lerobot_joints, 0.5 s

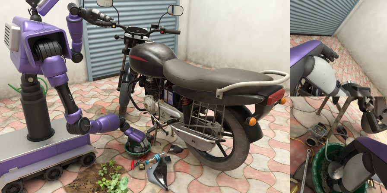R joints 22 12 -32 72 -26 -62 83, 702 -329 36, 0 0 -100, 76 -64 1, 70, tips 26 32 218, 37 129 219, 7 127 219, -22 122 213, -49 126 191. L joints 71 15 -13 134 10 -117 107, 819 280 1083, 75 -57 -33, -55 -82 16, 168, tips 26 19 216, 37 -182 218, 7 -183 219, -22 -184 213, -49 -181 180. Torso joints 167. Camera -185 -1736 1285, 52 75 -41, 82 -57 -1
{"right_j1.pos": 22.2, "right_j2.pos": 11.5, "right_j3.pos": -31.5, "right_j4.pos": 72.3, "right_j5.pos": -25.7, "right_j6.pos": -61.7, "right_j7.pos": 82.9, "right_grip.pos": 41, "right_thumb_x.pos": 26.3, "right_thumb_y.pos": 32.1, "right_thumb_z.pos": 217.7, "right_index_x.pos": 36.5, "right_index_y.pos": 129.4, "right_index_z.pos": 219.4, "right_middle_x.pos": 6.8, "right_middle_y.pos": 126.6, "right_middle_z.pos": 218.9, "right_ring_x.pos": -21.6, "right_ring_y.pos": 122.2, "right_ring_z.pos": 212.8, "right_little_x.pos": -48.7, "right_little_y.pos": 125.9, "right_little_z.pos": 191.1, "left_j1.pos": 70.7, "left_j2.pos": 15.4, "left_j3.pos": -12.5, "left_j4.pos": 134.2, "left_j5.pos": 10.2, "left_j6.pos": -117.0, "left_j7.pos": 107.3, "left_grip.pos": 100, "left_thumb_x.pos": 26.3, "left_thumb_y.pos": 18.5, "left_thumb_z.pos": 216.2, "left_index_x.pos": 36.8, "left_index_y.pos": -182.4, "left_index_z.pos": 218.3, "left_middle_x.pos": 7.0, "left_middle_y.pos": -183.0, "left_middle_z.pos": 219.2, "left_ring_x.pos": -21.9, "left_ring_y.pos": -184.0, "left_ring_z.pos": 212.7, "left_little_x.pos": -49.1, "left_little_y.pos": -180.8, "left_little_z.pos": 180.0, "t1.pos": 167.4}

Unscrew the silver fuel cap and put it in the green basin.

{"right_j1.pos": 22.2, "right_j2.pos": 11.5, "right_j3.pos": -31.5, "right_j4.pos": 72.3, "right_j5.pos": -25.7, "right_j6.pos": -61.7, "right_j7.pos": 83.0, "right_grip.pos": 33, "right_thumb_x.pos": 27.3, "right_thumb_y.pos": 49.1, "right_thumb_z.pos": 214.7, "right_index_x.pos": 36.3, "right_index_y.pos": 117.6, "right_index_z.pos": 217.6, "right_middle_x.pos": 7.4, "right_middle_y.pos": 122.0, "right_middle_z.pos": 217.7, "right_ring_x.pos": -21.6, "right_ring_y.pos": 121.2, "right_ring_z.pos": 212.8, "right_little_x.pos": -47.7, "right_little_y.pos": 124.8, "right_little_z.pos": 191.1, "left_j1.pos": 70.6, "left_j2.pos": 15.4, "left_j3.pos": -12.5, "left_j4.pos": 134.2, "left_j5.pos": 10.2, "left_j6.pos": -117.0, "left_j7.pos": 107.3, "left_grip.pos": 100, "left_thumb_x.pos": 26.2, "left_thumb_y.pos": 18.5, "left_thumb_z.pos": 216.2, "left_index_x.pos": 36.9, "left_index_y.pos": -182.3, "left_index_z.pos": 218.3, "left_middle_x.pos": 7.0, "left_middle_y.pos": -182.9, "left_middle_z.pos": 219.3, "left_ring_x.pos": -21.9, "left_ring_y.pos": -184.0, "left_ring_z.pos": 212.7, "left_little_x.pos": -49.1, "left_little_y.pos": -180.7, "left_little_z.pos": 180.0, "t1.pos": 167.4}
